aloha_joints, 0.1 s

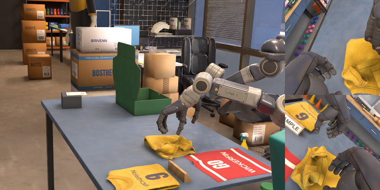R joints 54 60 -73 110 38 -81 38, 524 -195 924, 10 1 -99, 99 9 10, 32, tips 15 23 125, 21 70 126, 4 70 125, -12 70 121, -28 73 109. L joints -10 76 -50 39 57 -65 -12, 648 -115 919, 0 0 -100, -64 77 0, 36, tips 15 -22 124, 21 -72 125, 4 -72 125, -13 -73 121, -28 -74 109. Torso joints 522. Base. Camera 1328 1074 1385, -41 -88 -23, -91 41 3
[-0.166, 1.320, -0.870, 0.677, 0.991, -1.135, -0.218, 0.37, 0.015, -0.022, 0.124, 0.021, -0.072, 0.125, 0.004, -0.072, 0.125, -0.013, -0.073, 0.121, -0.028, -0.074, 0.109, 0.938, 1.051, -1.268, 1.926, 0.671, -1.410, 0.660, 0.33, 0.015, 0.023, 0.125, 0.021, 0.070, 0.126, 0.004, 0.070, 0.125, -0.012, 0.070, 0.121, -0.028, 0.073, 0.109, 0.522, 0.000, 0.000, 0.000]

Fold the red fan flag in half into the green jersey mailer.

[-0.086, 1.269, -0.878, 0.822, 0.956, -1.170, -0.140, 0.30, 0.015, -0.026, 0.124, 0.021, -0.071, 0.125, 0.004, -0.071, 0.125, -0.013, -0.072, 0.122, -0.027, -0.074, 0.109, 0.942, 1.048, -1.267, 1.934, 0.676, -1.412, 0.659, 0.35, 0.015, 0.022, 0.125, 0.021, 0.070, 0.125, 0.004, 0.071, 0.125, -0.012, 0.072, 0.121, -0.028, 0.073, 0.109, 0.522, 0.000, 0.000, 0.000]
